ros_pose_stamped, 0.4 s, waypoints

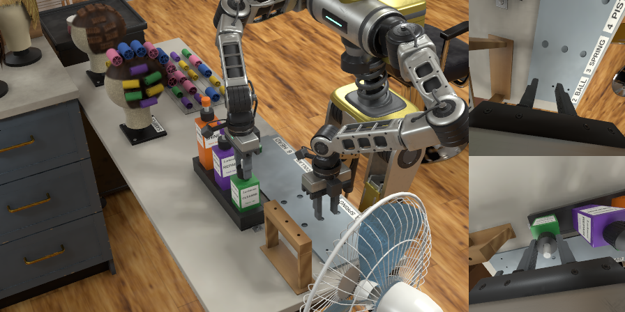R 446 104 935, 0 0 -100, -2 -100 0, 36. L 317 293 877, 0 0 -100, -100 0 0, 35. Base. Camera 1038 1428 1979, -32 -76 -57, -90 44 -7
right_pose: {position: {x: 0.4463, y: 0.1037, z: 0.9355}, orientation: {x: 1.000, y: -0.012, z: 0.000, w: 0.002}}
right_gripper: {position: 0.0361}
left_pose: {position: {x: 0.3173, y: 0.2930, z: 0.8766}, orientation: {x: -0.709, y: 0.706, z: 0.000, w: 0.001}}
left_gripper: {position: 0.0348}
base: {forward: 0.0000, left: 0.0000, turn_left: 0.000}

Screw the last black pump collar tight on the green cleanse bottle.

right_pose: {position: {x: 0.4467, y: 0.1039, z: 0.9341}, orientation: {x: 0.880, y: -0.476, z: 0.000, w: 0.000}}
right_gripper: {position: 0.0302}
left_pose: {position: {x: 0.3172, y: 0.2932, z: 0.8766}, orientation: {x: -0.709, y: 0.705, z: 0.000, w: 0.001}}
base: {forward: -0.0002, left: 0.0000, turn_left: 0.000}
